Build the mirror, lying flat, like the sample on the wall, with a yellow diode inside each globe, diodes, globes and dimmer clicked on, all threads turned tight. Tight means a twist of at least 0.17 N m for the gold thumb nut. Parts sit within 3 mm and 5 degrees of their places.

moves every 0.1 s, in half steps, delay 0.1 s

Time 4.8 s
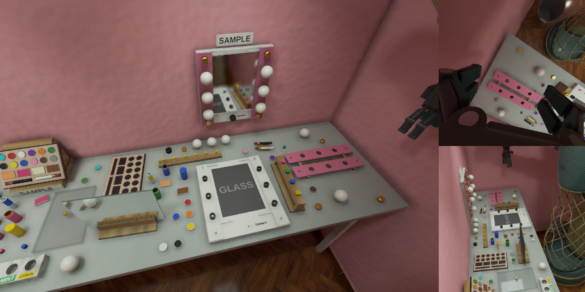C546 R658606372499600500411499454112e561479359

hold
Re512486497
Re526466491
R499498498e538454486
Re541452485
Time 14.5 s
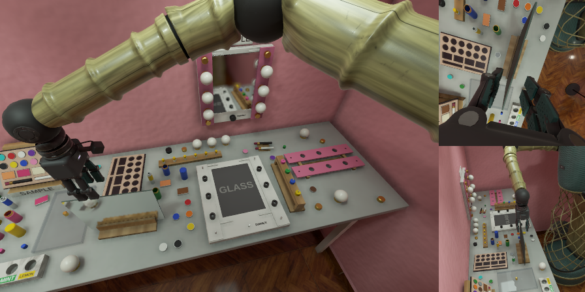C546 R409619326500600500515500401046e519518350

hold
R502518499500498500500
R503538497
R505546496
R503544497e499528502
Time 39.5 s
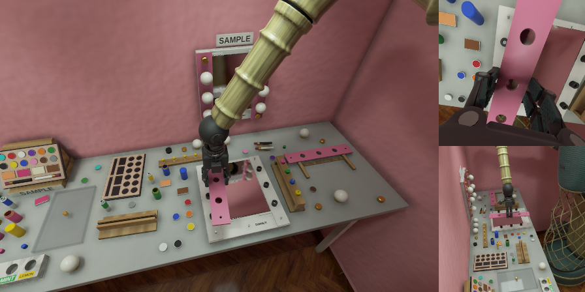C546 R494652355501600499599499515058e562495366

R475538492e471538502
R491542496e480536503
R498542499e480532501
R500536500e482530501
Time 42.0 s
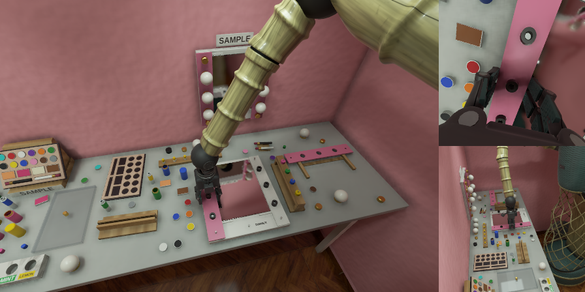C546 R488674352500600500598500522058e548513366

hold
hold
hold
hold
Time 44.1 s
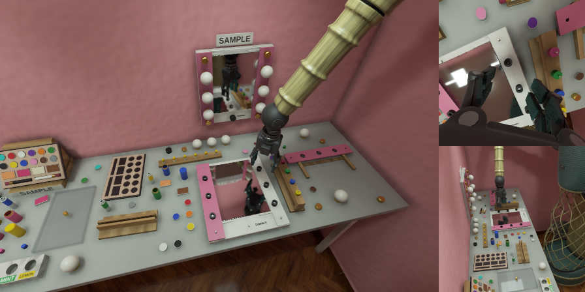C546 R546655379500600500588500453071e599491370

R598500546499534498500
R598500546499534498500e583504492
R598500546500534500500e588506488
R598498546502534499500e585508485
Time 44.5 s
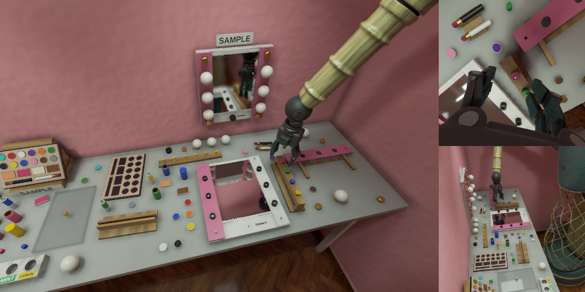C546 R568655389500600499573500432071e618491369

R596498546501534498500
R597500544499534498500
R596498546500534500500
R598500546500534500500e575514479
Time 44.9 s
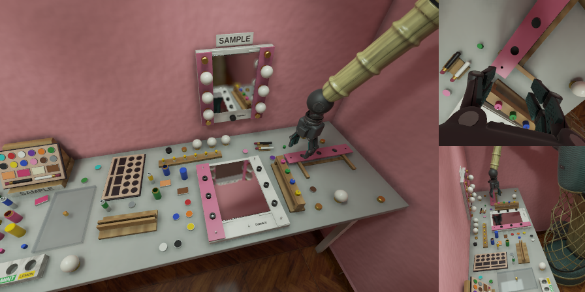C546 R589655399500600499553500415071e636493365

R598500546501534498500e571518479
R595500545501534498500e565518478
R581506540500532500500
R564514530500526500500
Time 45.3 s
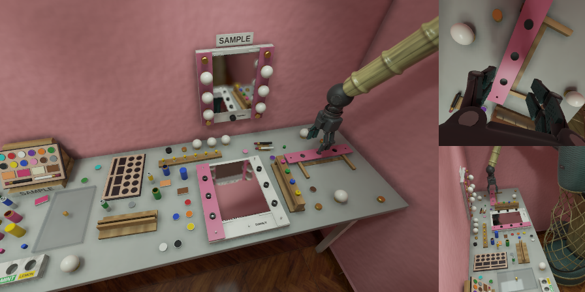C546 R610656410499600499530500405071e653497360

R540522518501514498500
R515524508
R502520501
R499514498500500500500
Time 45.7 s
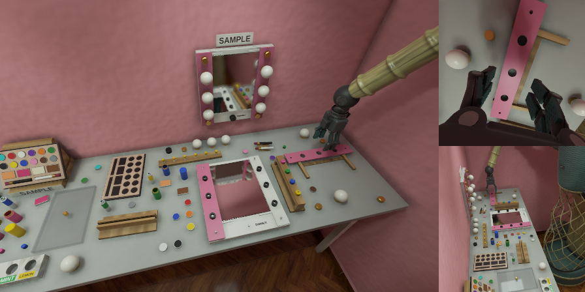C546 R618661413500600500521500402071e657502359

hold
R500502500
hold
hold
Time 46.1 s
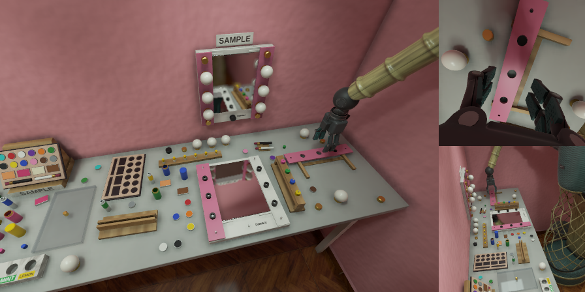C546 R618662413500600499521499402071e656503360

hold
hold
R499522498
R502546499
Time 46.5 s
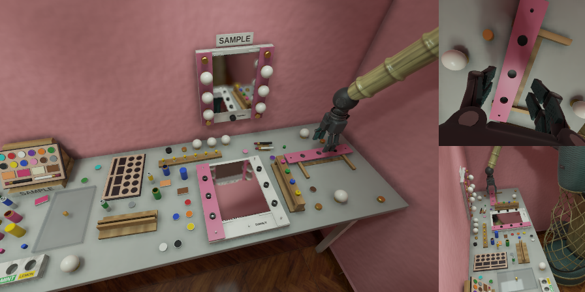C546 R618662413500600500521500402071e656503360

R502554499
R500548500
R500538500e492532510
R499528498e496526507
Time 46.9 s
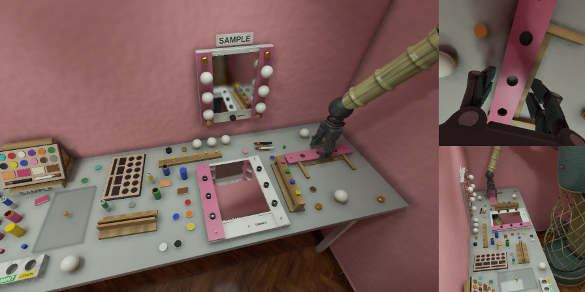C546 R618674414500600499521499402071e653511364

R501516498e495514505
Re497504503
hold
R499498498502500499460
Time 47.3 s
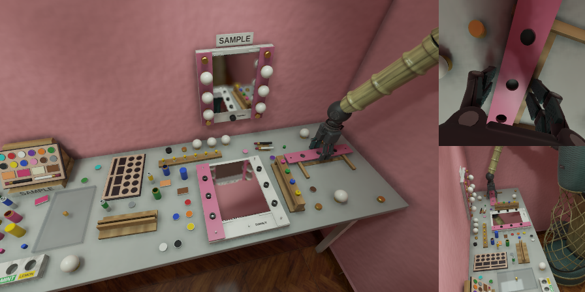C546 R619677413500600499521499402071e652514365

R499498498500500500460
R498498499500500500460
R500500500500500500490
R498498501500500500490
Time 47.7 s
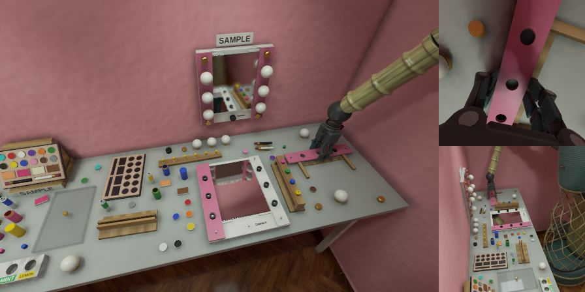C546 R618677413500600500521500402058e652514365

R499498498500500500490
hold
hold
hold
hold
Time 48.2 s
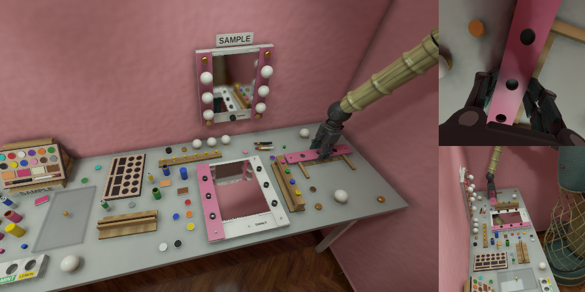C546 R619677413500600500521500402058e652514365

hold
R498468501
R498436501e523456479
R497412497e531442471
R494406491500502500500e526434468
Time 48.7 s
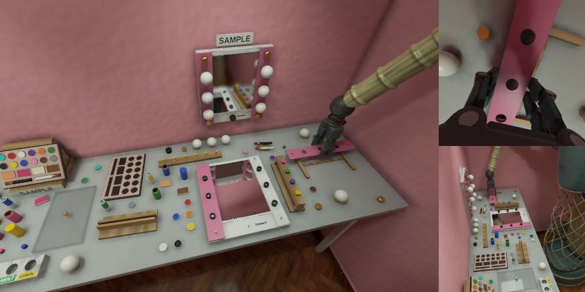C546 R619668414500600500521500402058e654509363

R475412484500512500500e500430477
R453428471498526499500e470430489
R430456455498542499500e430434509
R412480443499554498500e394440523
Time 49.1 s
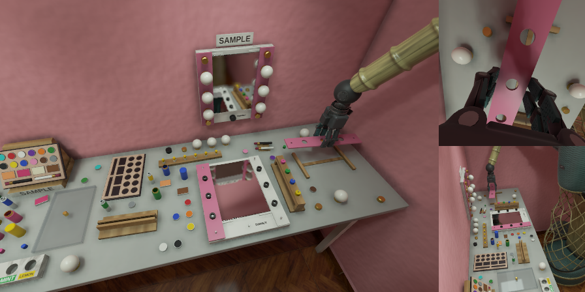C546 R612651409499600500507500400058e655494358

R406494438499558498500e368446526
R405496439500558500500e359454522
R406496438500558500500
R408498438500556500500
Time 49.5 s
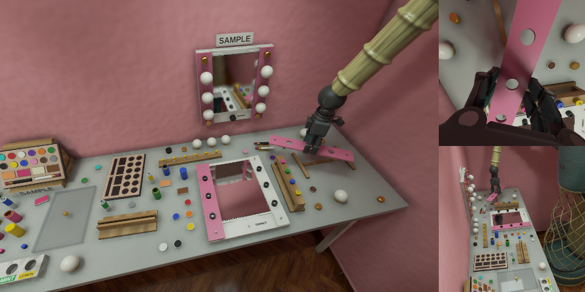C546 R592650396500600500464500407058e627482363

R408500436500556500500
R406498438500558500500
R406496438498558501500
R408498438498556501500
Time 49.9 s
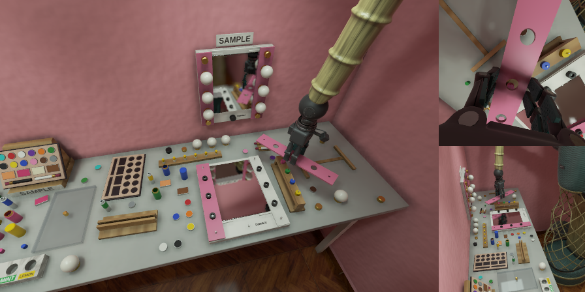C546 R572650383500600501428500431058e592475363

R409500440500556500500
R411504441500556500500
R430514455500548500500
R452524468501536502500
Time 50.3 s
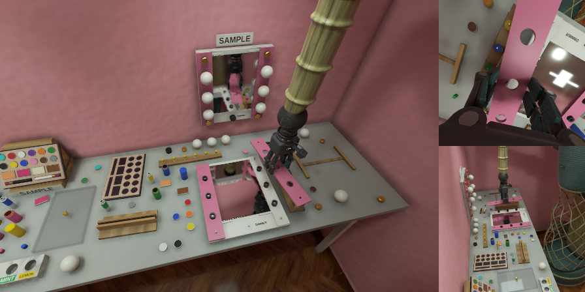C546 R553651370500600500406501467058e563474357

R472534481499518502500
R482538488
R490540494500500500500
R495540497
